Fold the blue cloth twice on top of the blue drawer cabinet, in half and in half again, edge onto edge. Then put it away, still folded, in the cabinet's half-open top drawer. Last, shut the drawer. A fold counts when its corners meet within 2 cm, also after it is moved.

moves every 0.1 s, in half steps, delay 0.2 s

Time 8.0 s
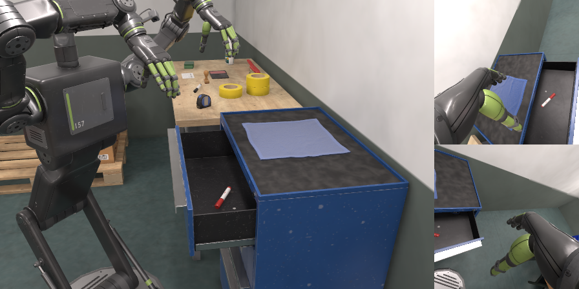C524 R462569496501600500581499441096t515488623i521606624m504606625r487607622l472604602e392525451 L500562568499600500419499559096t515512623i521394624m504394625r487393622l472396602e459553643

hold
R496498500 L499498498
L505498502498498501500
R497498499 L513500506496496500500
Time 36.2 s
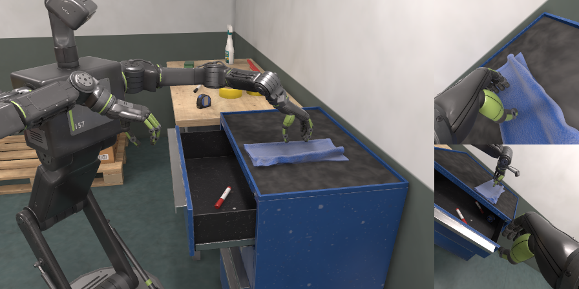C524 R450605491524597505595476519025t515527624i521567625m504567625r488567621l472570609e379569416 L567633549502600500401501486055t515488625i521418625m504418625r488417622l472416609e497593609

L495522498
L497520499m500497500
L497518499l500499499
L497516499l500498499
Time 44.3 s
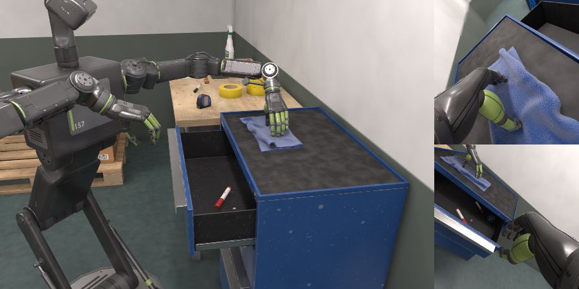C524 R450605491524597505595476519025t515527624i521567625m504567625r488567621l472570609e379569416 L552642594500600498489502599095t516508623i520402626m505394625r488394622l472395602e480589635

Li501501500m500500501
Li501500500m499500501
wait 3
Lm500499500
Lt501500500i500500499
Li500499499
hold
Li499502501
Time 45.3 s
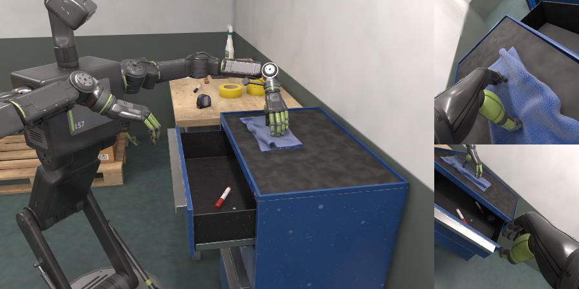C524 R450605491524597505595476519025t515527624i521567625m504567625r488567621l472570609e379569416 L552642594500600498489502599095t516508623i521402626m504393626r488394622l472395602e480589635

Li499504502
Li499503501
Li500502500
Li500500499
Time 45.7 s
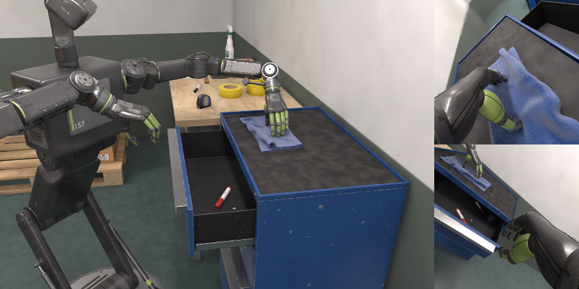C524 R450605491524597505595476519025t515527624i521567625m504567625r488567621l472570609e378569416 L552642594500600498489502599095t516508623i521402626m504393626r488394622l472395602e480589635

Li500499500
Lm500500499
Li500501500
hold
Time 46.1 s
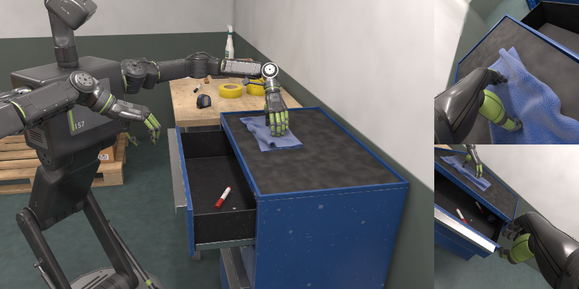C524 R450605491524597505595476519025t515527624i521567625m504567625r488567621l472570609e378569416 L552642594500600498489502599096t516509623i520402626m504393626r488394622l472395602e480589635

Li501500500
Li501500500
Li501501500m500500501
hold
Li500502501
hold
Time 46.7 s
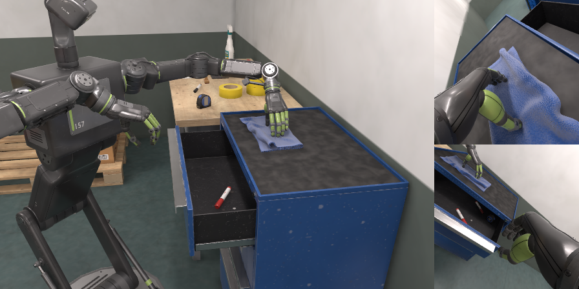C524 R450605491524597505595476519025t515527624i521567625m504567625r488567621l472570609e379569416 L552642594500600498489502599096t516509623i521402626m504393625r488394622l472395602e480589635

Lt500497502i500503501m500502500r500501500l500501501
L499486496503498501500t499481503i500511500m500512500r500512500l500509505
L498462490504498500500t499482502i500509499
L500458477504498500500t500488500i500506499m500512500r500511500l501509504
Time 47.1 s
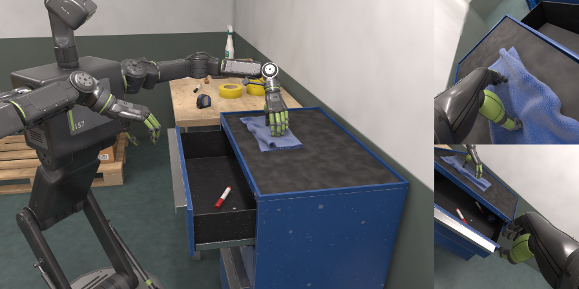C524 R450605491524597505595476519025t515527624i521567625m504567625r488567621l472570609e379569416 L552642594500600498489502599095t516508623i521403626m504394625r488394622l472395602e480589635

L503474463t500495499i500507499m500512500r500511500l501510504
L506492453503498501500t500493500i500510500m500512500r500511500l500509502e519498482
L507498452t500496500i500504500m500512500r500511500l500509501e517502478
L508498454504498499500t500497500i500504500m500505500r500504500l500505500
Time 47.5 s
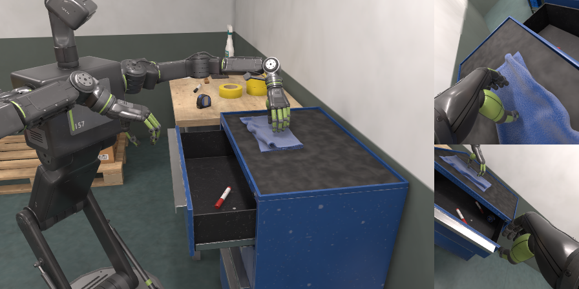C524 R450605491524597505595476519025t515527624i521567625m504567625r488567621l472570609e378569416 L553636588499600501487499599061t515491625i521416626m504412626r488411622l472409609e481589634

L504500455t500498500m500504500r500505500l500505500
L506498453502498499500t500496499i500504499
L506498453503498501500t501483497i500510498m500506498
L506498453503498501500t500495499i500503499m500502499
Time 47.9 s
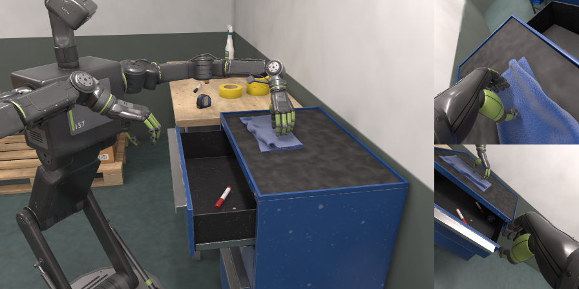C524 R450605491524597505595476519025t515527624i521567625m504567625r488567621l472570609e378569416 L555637578499600503485497599050t515486625i521422626m504420626r488420622l472418609e485590629

L506498455t500504500i500497500m500499500
L506500455504498499500t499509501i500494501
L506500455
L504506460
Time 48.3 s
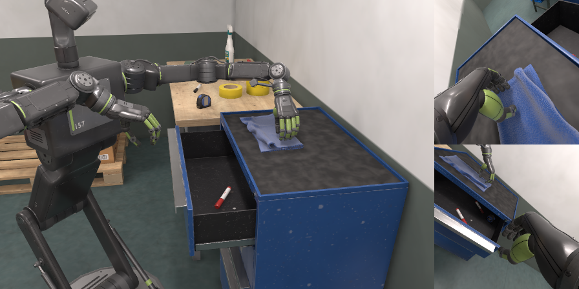C524 R450605491524597505595476519025t515527624i521567625m504567625r488567621l472570609e378569416 L557637568499600505484495599043t515481624i521424625m504422625r488421622l472419609e489592623

L502514471502498499500
L501522485
L498526494500500500500
L496520500
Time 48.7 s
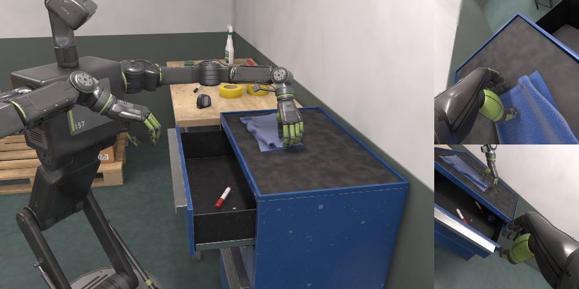C524 R450605491524597505595476519025t515527624i521567625m504567625r488567621l472570609e379569416 L558639561499600507483493598047t515484624i521422625m504422625r488421622l472419609e492593618

hold
hold
hold
Lt501499500i500501500m500501500r500502500l500501500
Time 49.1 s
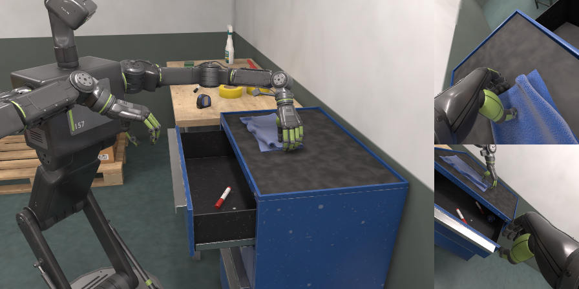C524 R450605491524597505595476519025t515527624i521567625m504567625r488567621l472570609e379569416 L558643561499600507483493598048t514484624i521422625m504422625r488421622l472419609e492594618

L497500503t501495500i500505500m500505500r500505500l500505500
L498502505503500501500r500505500
L496502506i500505500m500505500r500506500l500505500
L496502506503500501500t500496500i500504500m500504500r500506500l500505500
L496502506t500496500i500504500m500504500r500506500l500505500
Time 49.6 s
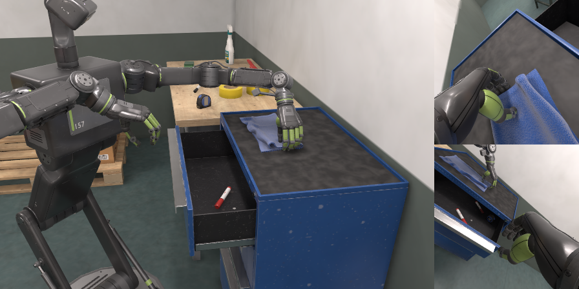C524 R450605491524597505595476519025t515527624i521567625m504567625r488567621l472570609e379569416 L558643561499600507483493598042t515482624i521426625m504425625r488425622l472423609e492594618

L496502506504500500500i500505500m500504500r500506500l500505500
L497502508t500496500i500505500m500504500r500506500l500505500
L497502508t500496500i500505500m500504500r500506500l500505500
L497502508503500501500t500496500i500505500m500504500r500506500l500505500
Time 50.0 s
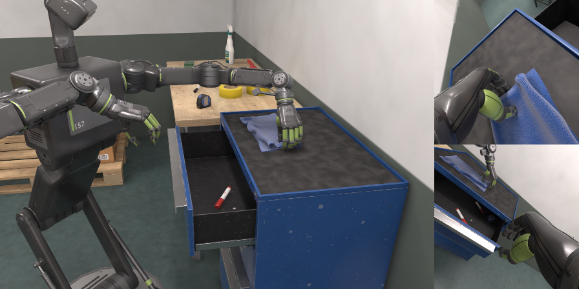C524 R450605491524597505595476519025t515527624i521567625m504567625r488567621l472570609e379569416 L558643562498600509483491598034t515479624i521430625m504430625r488433622l472429609e492594618

L497502508t500496500i500505500m500504500r500506499l500505500
L496502506504500500500t500496500i500505500m500505500r500506499l500505500
L494504507t500496500i500505500m500505500r500506500l500505500
L494504507t500496500i500506500m500505500l500505500
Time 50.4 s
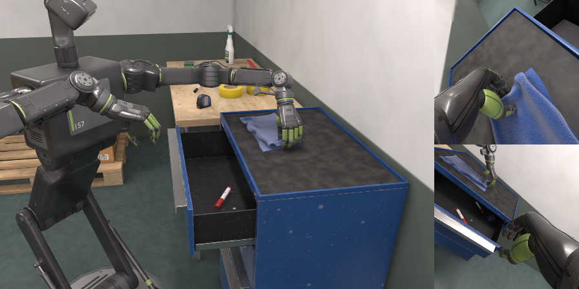C524 R450605491524597505595476519025t515527624i521567625m504567625r488567621l472570609e379569416 L558643563498599510483490598025t515475624i521435625m504435625r488440622l472435609e492594618

L495504508503500501500t500495500i500506500m500505500r500505500l501505500
L497504508504500500500t500495500i500506500m500505500r500506500l501505500
L497504508t500495500i500507499m500505500r500506500l500505500
Lt500495500i500507499m500505500r500505500l500505500
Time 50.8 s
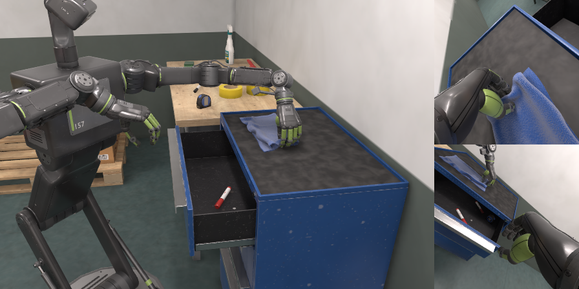C524 R450605491524597505595476519025t515527624i521567625m504567625r488567621l472570609e379569416 L558643564498599512483488598014t515471624i521441626m504441625r488446622l472442609e492594618

L496500506t500494500i500507499m500506500l500505500
L495484510t500499500i500507499m500506499r500502499l500505500
L496466517i500507498m500507499
L494454517t501489497m500504498
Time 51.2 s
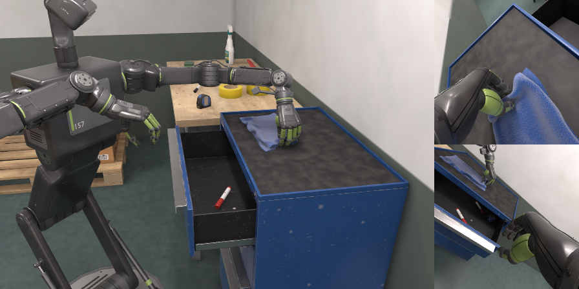C524 R450605491524597505595476519025t515527624i521567625m504567625r488567621l472570609e379569416 L558642565498599513483487598008t515468625i521445626m504446626r488452622l472448609e492594618

L493448515t502475492i499510496m500505497
L492446514t504464485i498516492m501508494e500480504
L492450514t504462483i498519491m501510494e503482501
L495450515e504486499
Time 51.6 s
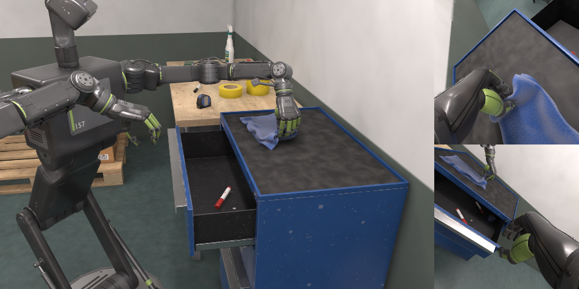C524 R450605491523597505595476519025t515527624i521567625m504567625r488567621l472570609e379569416 L557636568498599513483486598005t515469625i521449626m504449626r488453621l472451609e491591620

L495456515e503484501
L495470508t505464483e502490499
Li499521491m501511495
Lt505464483
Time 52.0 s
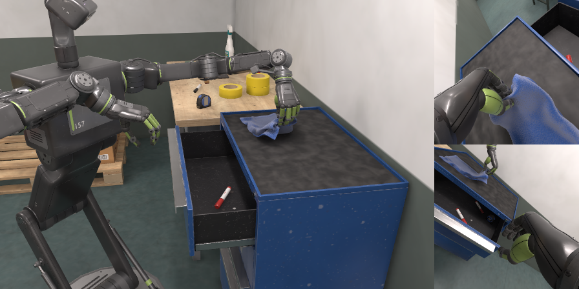C524 R450606491524597505595476519025t515527624i521567625m504567625r488567621l472570609e379569416 L557625571498599513483487598003t514466625i520447626m504448626r488453621l472451609e491587621

Li499521490
Lt504462482m500512494
Li498521490
hold
